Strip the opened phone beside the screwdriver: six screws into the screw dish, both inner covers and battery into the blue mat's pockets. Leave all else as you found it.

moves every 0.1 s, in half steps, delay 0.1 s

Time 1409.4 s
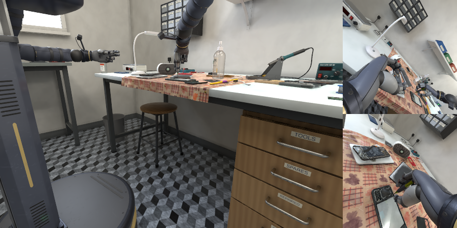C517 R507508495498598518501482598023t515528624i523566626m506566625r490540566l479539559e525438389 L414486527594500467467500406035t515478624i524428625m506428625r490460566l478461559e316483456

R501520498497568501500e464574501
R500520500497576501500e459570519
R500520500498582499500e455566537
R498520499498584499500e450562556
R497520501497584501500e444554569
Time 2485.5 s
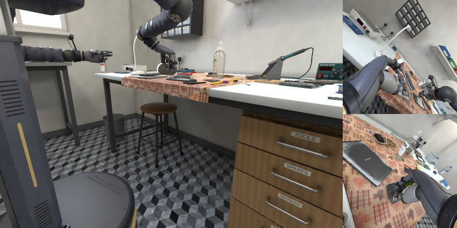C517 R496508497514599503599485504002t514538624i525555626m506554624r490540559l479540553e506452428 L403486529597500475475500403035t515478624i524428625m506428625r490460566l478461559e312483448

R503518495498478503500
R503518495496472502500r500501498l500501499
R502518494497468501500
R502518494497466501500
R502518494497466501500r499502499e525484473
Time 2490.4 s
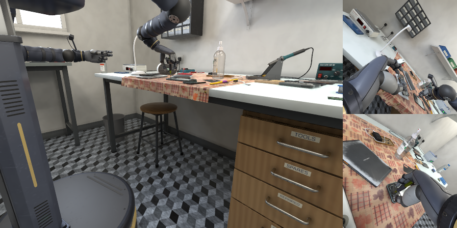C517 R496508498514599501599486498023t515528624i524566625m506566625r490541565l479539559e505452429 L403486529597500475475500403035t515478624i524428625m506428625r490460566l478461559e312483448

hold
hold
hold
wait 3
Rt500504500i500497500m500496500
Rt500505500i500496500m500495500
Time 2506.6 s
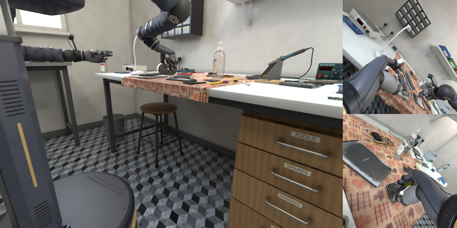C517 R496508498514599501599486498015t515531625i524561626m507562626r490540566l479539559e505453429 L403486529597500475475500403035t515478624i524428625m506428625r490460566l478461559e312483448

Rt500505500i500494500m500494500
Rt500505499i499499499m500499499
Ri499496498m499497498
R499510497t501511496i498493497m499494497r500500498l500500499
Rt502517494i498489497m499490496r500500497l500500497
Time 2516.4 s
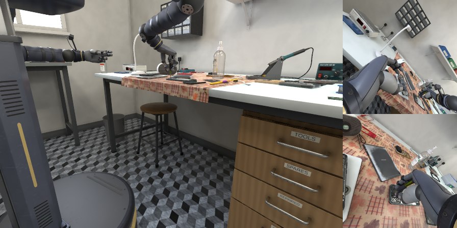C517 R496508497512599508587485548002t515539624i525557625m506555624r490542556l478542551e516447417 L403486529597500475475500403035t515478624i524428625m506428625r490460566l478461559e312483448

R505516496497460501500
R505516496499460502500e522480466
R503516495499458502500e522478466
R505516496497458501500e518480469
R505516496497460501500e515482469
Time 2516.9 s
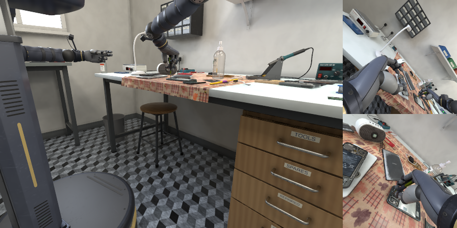C517 R497508497508599512563485577002t515539624i525556625m506555624r490542556l478542551e522442408 L403486529597500475475500403035t515478624i524428625m506428625r490460566l478461559e312483448

R505516496499460502500e514482471
R505516496499460502500e513480475
R505516496498462499500
R504516498497462501500
R504516498497466501500
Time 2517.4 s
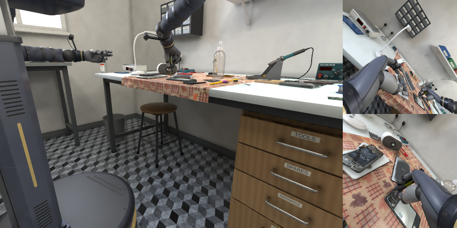C517 R497508496504599514530485594002t515539624i525556625m506555624r490542556l478542551e526435401 L403486529597500475475500403035t515478624i524428625m506428625r490460566l478461559e312483448

R504514498499470502500
R504516498499472502500
R504516498499476502500
R504516498497482501500
R504516498498486499500
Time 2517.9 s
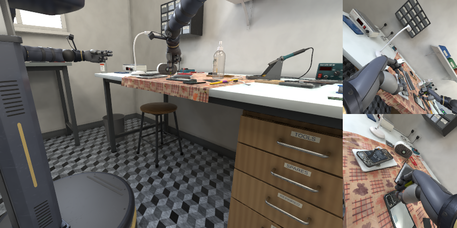C517 R497508496499599515503485599002t515539624i525556625m506555624r490542556l478542551e528429399 L403486529597500475475500403035t515478624i524428625m506428625r490460566l478461559e312483448

R504516498498490499500
hold
hold
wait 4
R503512499t501508497i498496498m500497499
R502510501497504501500t499500500i500499500m500499500
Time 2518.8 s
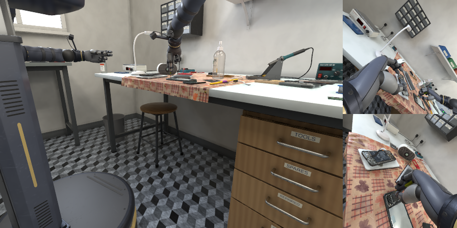C517 R498508496499599515495485599002t515539624i525556625m506555624r490542556l478542551e528427400 L403486529597500475475500403035t515478624i524428625m506428625r490460566l478461559e312483448

R500510500497520501500t500499500i500501500m500502500
R498510499498538499500t500498500i500503500m500503500e492540495
R499510497500560500500t500497500i500504500m500504500e485550505
R498510499500578500500t500493500i500507500m500507500r500499502l500499501e478558524
R497510501500586500500t500493500i500506500m500507500r500497503l501497503e471556545
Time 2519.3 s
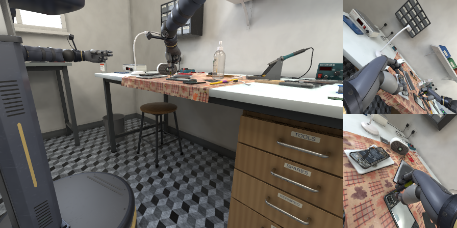C517 R497508497502599514522486596009t515535624i524560625m506559624r490542556l478542551e527434400 L403486529597500475475500403035t515478624i524428625m506428625r490460566l478461559e312483448

R496510502500586500500r500499506l501498505
R496510502498584499500i499501500r500499504
R497510501497586501500m501501501r500500503l500500502e448546574
R496510502497586501500r500500502l500501503e442540575
R496510502498582499500r500500502e439538573
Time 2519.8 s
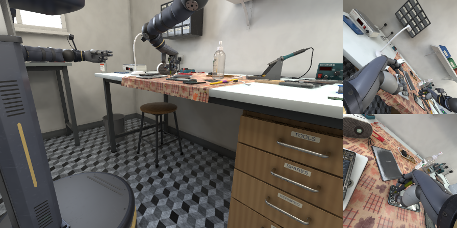C517 R497508497511599509585486550022t515529624i524565625m506566625r490540562l479539556e517447415 L403486529597500475475500403035t515478624i524428625m506428625r490460566l478461559e312483448

R496510502498568499500r500500502l500500503e446530558
R499510502497552501500r500500502
R500510500497530501500r500500502
hold
hold
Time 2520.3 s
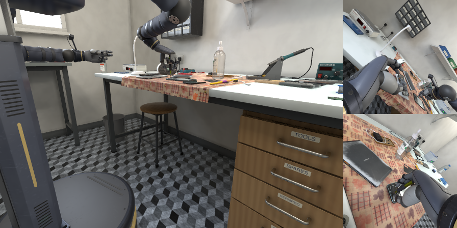C517 R496508498514599501599486498022t515529624i524565625m507566625r490540565l478539559e505453429 L403486529597500475475500403035t515478624i524428625m506428625r490460566l478461559e312483448

hold
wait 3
Rt500504501i500497501m500495500
hold
Rt500504500i500496500m500494500
Rt500506500i500494500m500494500
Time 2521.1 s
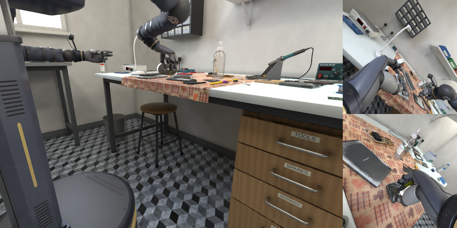C517 R496508498514599501599486498017t515531625i524563626m507562626r490540566l478539559e504453429 L403486529597500475475500403035t515478624i524428625m506428625r490460566l478461559e312483448

Rt500506500i500494500m500494500
Ri500494500m500497500
Rt500505499i500499499m500500499
Rt500505498i499496498m499496498
Rt501511496i498493498m499492497r500501498l501500498
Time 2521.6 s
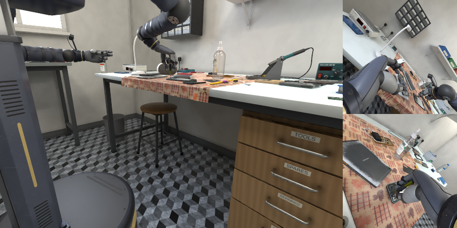C517 R497508498514599501599486498007t515537625i524558626m507558626r490540566l478539559e504453429 L403486529597500475475500403035t515478624i524428625m506428625r490460566l478461559e312483448

Rt502517493i498489496m499489495r500500497
R501512498t502518493i498489496l501500497
R501514498i498489496m500492496r500500497
R501516498499498502500r500500497l500500498
R502516497499492502500l500500498
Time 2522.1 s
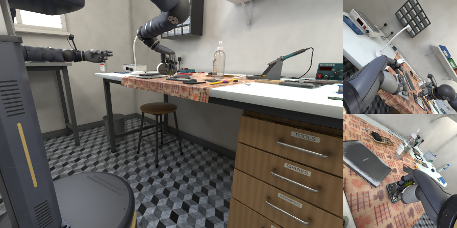C517 R497508498514599501599486498003t515538624i524557625m506555625r491540562l479539556e504453429 L403486529597500475475500403035t515478624i524428625m506428625r490460566l478461559e312483448

R502516497499486502500r500500497l500501498
R501516498499482502500
R502516497499480502500t502518493r500501497l500501498
R500516496499476502500
R500516496497470501500
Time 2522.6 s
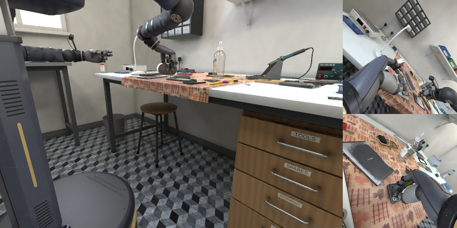C517 R497508497514599503598486511003t515538624i524557626m507555625r491540559l479540553e507452426 L403486529597500475475500403035t515478624i524428625m506428625r490460566l478461559e312483448

R502516497497466501500r499501499l500501498
R503516495499464502500e527484470
R503516495499462502500e528482468
R502516497499460502500m499493497r500501499e527484465
R500516496497458501500
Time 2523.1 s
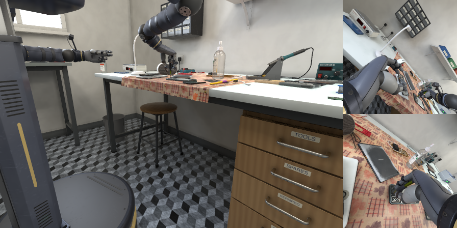C517 R497508497513599507590485541003t515538624i524557626m507555625r490541557l478542551e514448419 L403486529597500475475500403035t515478624i524428625m506428625r490460566l478461559e312483448

R503516495497458501500
R503516495499460502500m500492496r500501500
R503516495499460502500
R503516495497460501500
R503516495497460501500e518478471
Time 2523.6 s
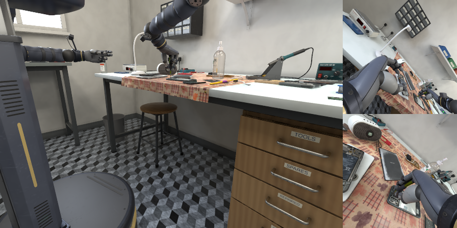C517 R497508497509599512568485571002t515538624i524557626m507555625r490543556l478542551e521443409 L403486529597500475475500403035t515478624i524428625m506428625r490460566l478461559e312483448

R503516495499460502500
R503516495499460502500
R505516496497460501500
R504516498497460501500
R502516497497462501500
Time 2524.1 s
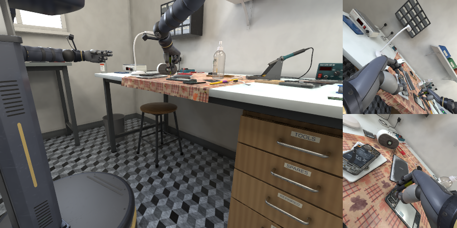C517 R497508497505599514537485592002t515538624i525557626m507555625r490543556l478542551e525437401 L403486529597500475475500403035t515478624i524428625m506428625r490460566l478461559e312483448

R505516496497466501500
R505516496499470502500
R504516498499472502500e506476502
R504516498497476501500
R502516497497482501500
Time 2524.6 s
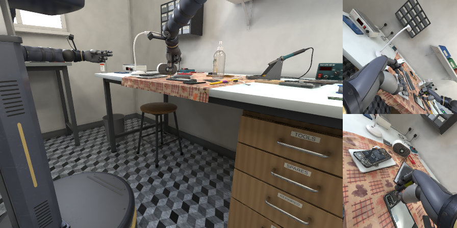C517 R498508496500599515507485599002t515538624i525557626m507555625r490543556l478542551e528431399 L403486529597500475475500403035t515478624i524428625m506428625r490460566l478461559e312483448

R502516497497486501500
R502516497497490501500
hold
hold
hold
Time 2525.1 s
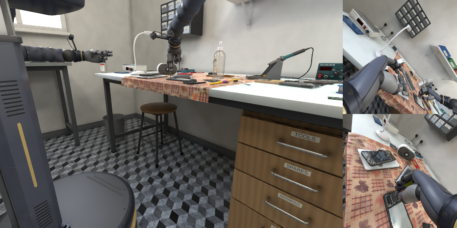C517 R498508496498599515495485599002t515538624i525557626m507555625r490543556l478542551e528427400 L403486529597500475475500403035t515478624i524428625m506428625r490460566l478461559e312483448

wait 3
R501512498t501509497i499495498m499496498
R501510498497502501500t500499500i500499500m500499500
R500510500497518501500t500498500i500502500m500501500
R498510499498540499500t500498500i500503500m501503500
R497510498498562499500t500497500i500504500m500504500
R497510498500578500500t500493500i500508500m500509500r500499502l500499501e478556524
R497510501500584500500t500493500i499506500m500510500r500498504l500498505e471552545
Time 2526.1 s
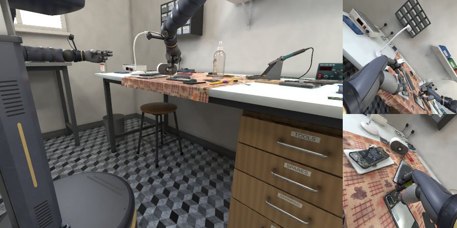C517 R497508497503599514523486596009t515535624i525560626m507558625r490543556l478542551e526434400 L403486529597500475475500403035t515478624i524428625m506428625r490460566l478461559e312483448

R496510502500586500500m500506500r500499503l500499504e463550562
R496510502497586501500r500499506l501498504e456550569
R497510501497584501500l501499504e448548574
R496510502498584499500r500499505l501499504e442542575
R498510503498582499500r500500502e437538571
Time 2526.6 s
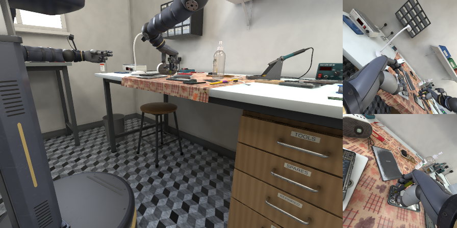C517 R497508497511599509585486551023t515528624i524566626m507566625r490541563l479539556e517447415 L403486529597500475475500403035t515478624i524428625m506428625r490460566l478461559e312483448

R498510503497570501500r500500502e444530557
R497510501497552501500e457522541
R498510499498528499500
R501510498498510499500
R501510498
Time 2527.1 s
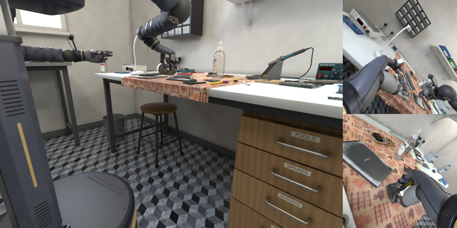C517 R496508498514599501599486499023t515528624i524566626m507566625r490540566l479539559e505453428 L403486529597500475475500403035t515478624i524428625m506428625r490460566l478461559e312483448

hold
R501510498499500502500
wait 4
Rt500504500i500494500m500496500
R499510497m500495500
Rt500504500i500493499m500495500
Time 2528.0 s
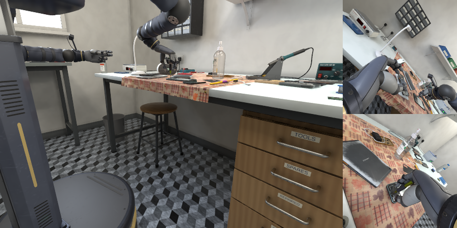C517 R497508498514599501599486498019t515530624i524563626m507564625r490540566l479539559e504453429 L403486529597500475475500403035t515478624i524428625m506428625r490460566l478461559e312483448

Rt500504500i500493499m500495500
Rt500504500i500494500m500495500
Rt500504500i499500500m500495500
R500510500t500504500m500495500
Rt500504500m500499500
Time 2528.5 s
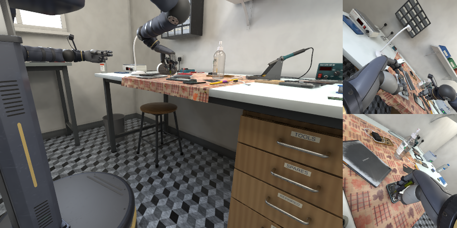C517 R497508497514599501599486498007t515536624i524558626m507557626r490540566l479539559e504453429 L403486529597500475475500403035t515478624i524428625m506428625r490460566l478461559e312483448

Rt500502499i500495499m499498499
Rt500509497i499491498m499495497r500500498l500501499
Rt501515494i498489496m499491495r500500497l501500497
Rt502517493i498489496m500491495
Rm500492496r500500497l501500497
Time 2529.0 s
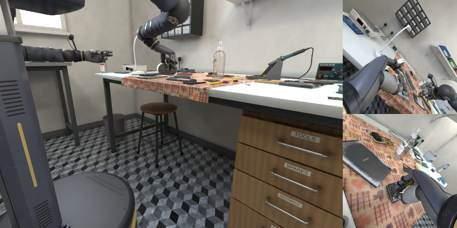C517 R496508498514599501599486498003t515538624i524557626m506555625r490540564l479539557e504453429 L403486529597500475475500403035t515478624i524428625m506428625r490460566l478461559e312483448

R501512498r500500497
R501516498l500500498
R501516498499496502500m499492497r500500497l500500498
R501516498499490502500
R502516497499484502500r500501497l500501498
